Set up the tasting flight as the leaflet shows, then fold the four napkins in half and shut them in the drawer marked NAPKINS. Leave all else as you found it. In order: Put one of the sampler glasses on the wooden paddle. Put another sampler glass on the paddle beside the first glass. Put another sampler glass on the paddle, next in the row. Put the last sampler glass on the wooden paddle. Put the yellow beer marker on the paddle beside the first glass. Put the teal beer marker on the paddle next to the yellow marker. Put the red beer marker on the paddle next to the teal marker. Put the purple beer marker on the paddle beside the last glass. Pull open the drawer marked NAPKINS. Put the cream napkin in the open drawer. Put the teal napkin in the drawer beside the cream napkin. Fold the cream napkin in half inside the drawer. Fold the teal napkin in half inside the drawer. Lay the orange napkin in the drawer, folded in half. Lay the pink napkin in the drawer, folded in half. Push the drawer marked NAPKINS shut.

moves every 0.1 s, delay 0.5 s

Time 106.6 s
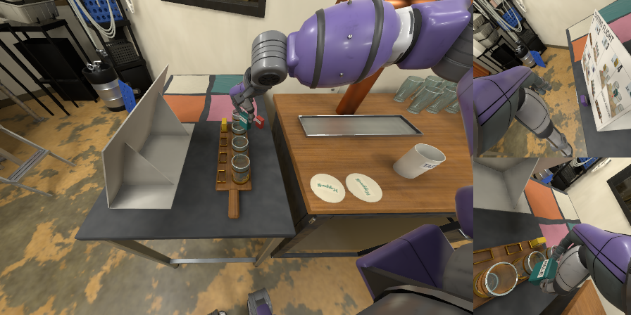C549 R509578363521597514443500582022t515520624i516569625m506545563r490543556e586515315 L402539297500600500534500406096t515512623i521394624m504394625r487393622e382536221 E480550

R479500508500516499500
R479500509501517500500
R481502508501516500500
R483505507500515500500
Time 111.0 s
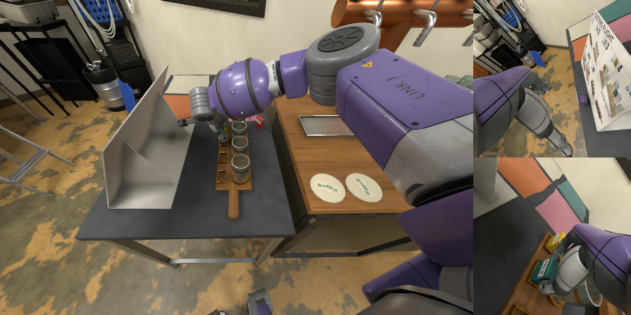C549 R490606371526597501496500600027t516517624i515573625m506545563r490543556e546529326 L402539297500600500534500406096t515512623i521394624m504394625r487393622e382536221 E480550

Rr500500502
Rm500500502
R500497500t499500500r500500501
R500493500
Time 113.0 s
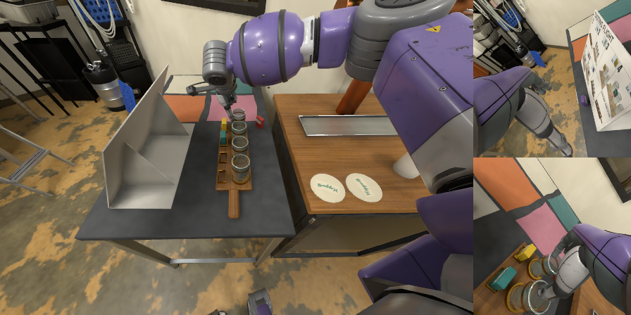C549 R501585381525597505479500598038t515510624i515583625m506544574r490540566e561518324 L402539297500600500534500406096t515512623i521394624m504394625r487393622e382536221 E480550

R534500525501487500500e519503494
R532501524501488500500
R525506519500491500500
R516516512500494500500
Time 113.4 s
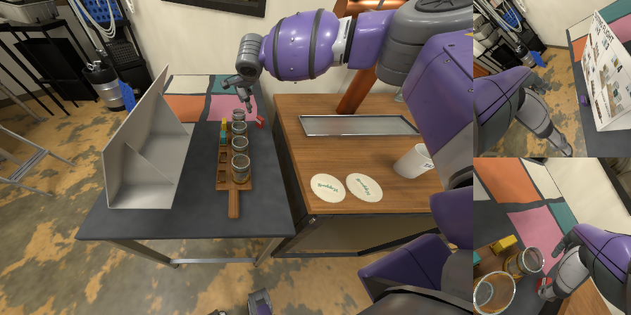C549 R514584390524597509463500593038t515510624i515583625m506544574r490540566e571519322 L402539296500600500534500406096t515512623i521394624m504394625r487393622e382536221 E480550

R508522506
R502526502500499500500
R499528500
R499528500
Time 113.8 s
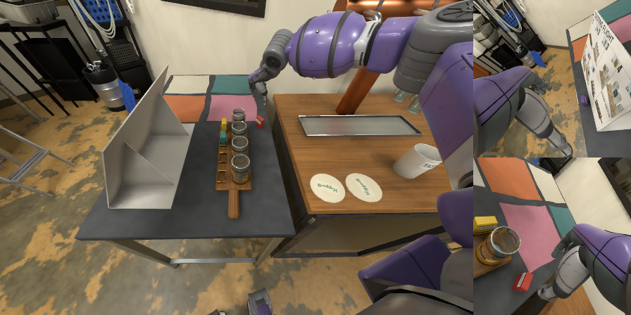C549 R527585401522597514448500585038t515510624i515583625m506544574r490540566e578521320 L402539297500600500534500406096t515512623i521394624m504394625r487393622e382536221 E480550

R500522500
R500515500
R500508500
R500503500
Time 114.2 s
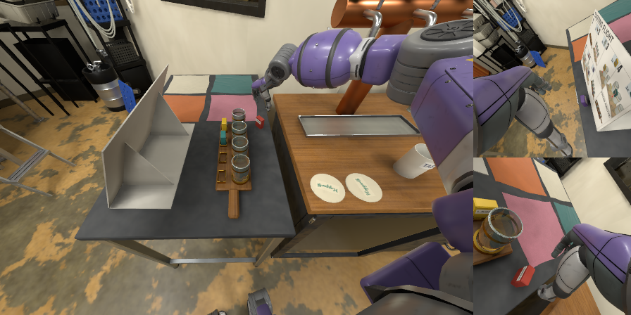C549 R530596403522597514444501583038t515510624i515583625m506544574r490540566e578528321 L402539297500600500534500406096t515512623i521394624m504394625r487393622e382536221 E480550

hold
hold
R500502500
R500505500
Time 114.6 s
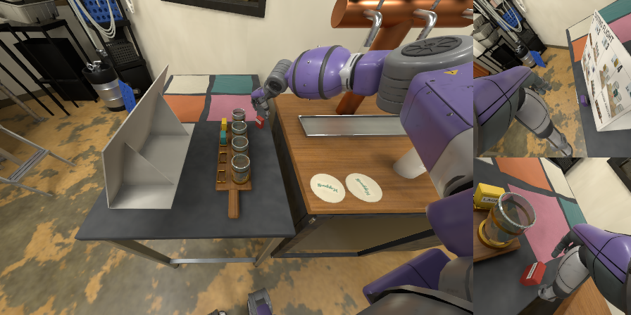C549 R530603403522597514444501583038t515510624i515583625m506544574r490540566e577531321 L402539297500600500534500406096t515512623i521394624m504394625r487393622e382536221 E480550

R499509500e497501501
R499511500
R500512500
R500512500
R500510500
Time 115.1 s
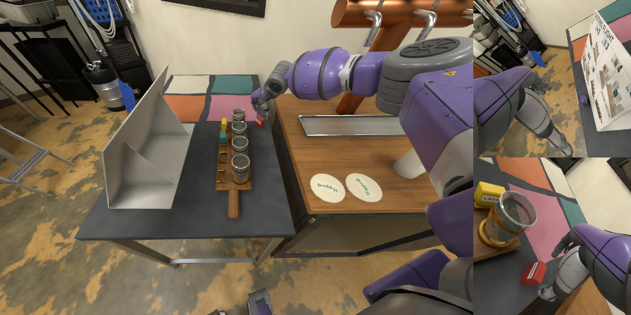C549 R530603403522597514444500583038t515510624i515583625m506544574r490540566e577532321 L402539297500600500534500406096t515512623i521394624m504394625r487393622e382536221 E480550

R500507500
hold
hold
hold
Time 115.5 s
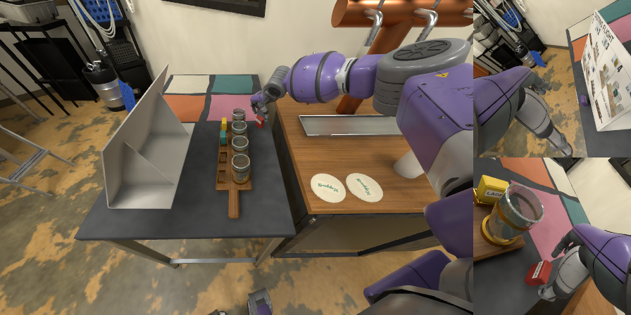C549 R530608403522597514444501583038t515510624i515583625m506544574r490540566e576533322 L402538296500600500534500406096t515512623i521394624m504394625r487393622e383536221 E480550

Rt500505500i500495500
hold
Ri500495500
Rt500504500i500495500
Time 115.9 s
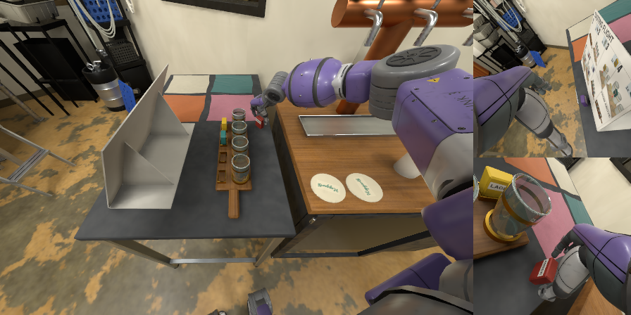C549 R530610403522597514444500583038t515510624i515583625m506544574r490540566e575534322 L402539296500600500534500406096t515512623i521394624m504394625r487393622e383536221 E480550

Rt500504500i500495500
Ri500495500
Rt500504500i500495500
Rt500504500i500495500
Rt500504500i500495500
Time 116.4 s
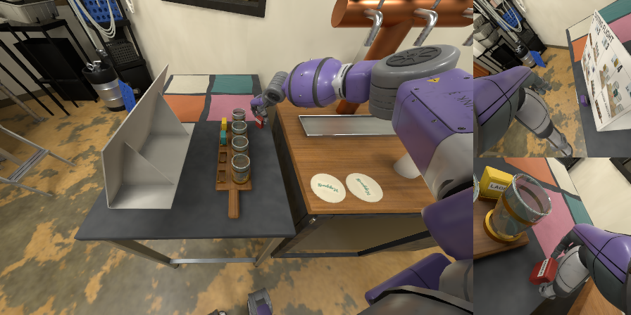C549 R530610403522597514444500583031t515515624i515578625m506544574r490540566e575534322 L402539296500600500534500406096t515512623i521394624m504394625r487393622e383536221 E480550

Ri500496499
Rt501511498i501489497m500500498r500500498
Rt501518496i502482495m500500497r500500497
Rt502520495i503481495m500500497
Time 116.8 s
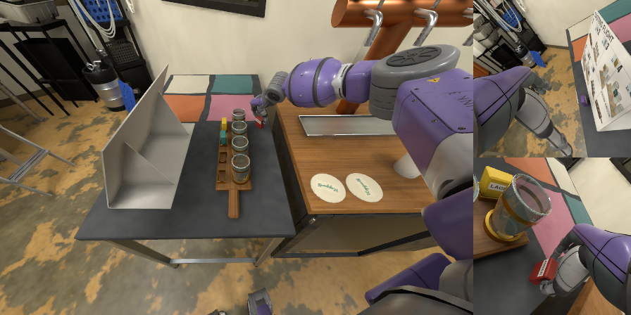C549 R530610403522597514444500583024t515519624i515572626m506544574r490540566e576534322 L402539296500600500534500406096t515512623i521394624m504394625r487393622e383536221 E480550

Rt502521495i503480495m500500497r500500497
Rm500500497r500500497
Rt501520495m500500497
Rm500500497r500500497
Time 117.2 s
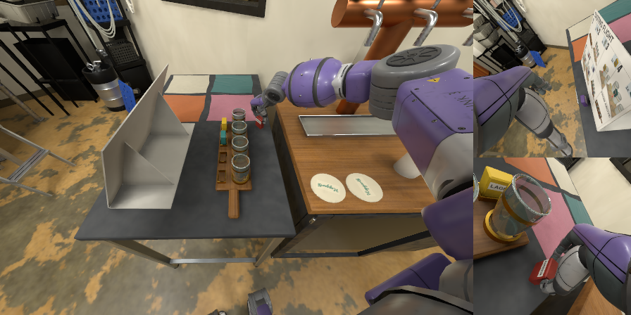C549 R530610403522597514444500583022t515520624i515570625m507544573r490540565e576534322 L402539296500600500534500406096t515512623i521394624m504394625r487393622e383536221 E480550

R500498500
R500493500t502520495m500500497r500501497
R499487500
R500481500m500500497r500501498
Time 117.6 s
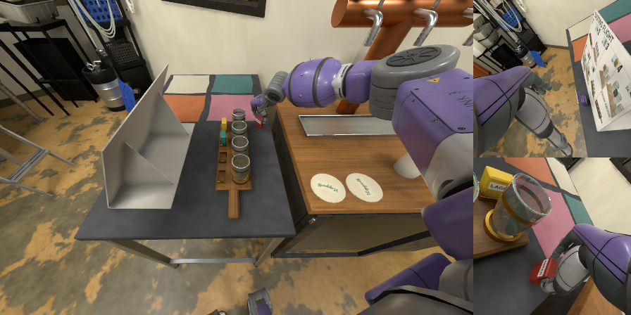C549 R530610403522597514444500583021t515521624i516570625m507544568r490540561e575534322 L402539296500600500534500406096t515512623i521394624m504394625r487393622e383536221 E480550

R500477500
R500473500
R500470500m500501499r500501499e504485498
R500463501e504481497
R500461500e504481497
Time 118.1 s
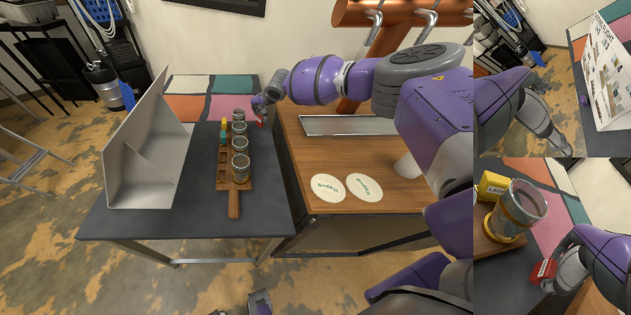C549 R530607403522597514444500583021t515521624i516570625m507544565r490541558e577532321 L402539296500600500534500406096t515512623i521394624m504394625r487393622e382536221 E480550

R500461499500501500500e504484497
R496468494500502500500e503484497
R488476486500505500500
R482489476499508500500
